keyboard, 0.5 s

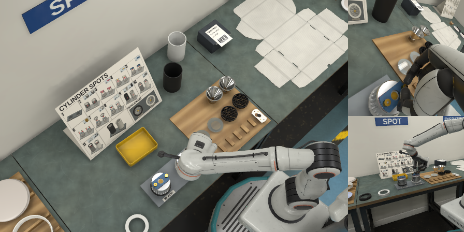R 137 1480 562, -1 100 0, 39 1 92, 0, tips 24 52 154, 27 82 157, 9 64 89, -14 61 79, -31 59 72. Base. Camera 1566, 4 89 45, 100 -4 0

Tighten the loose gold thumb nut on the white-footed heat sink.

> z7 thumb 0 -5 0 index -1 6 0 middle 0 0 9 ring 0 -3 7 little 0 -2 6
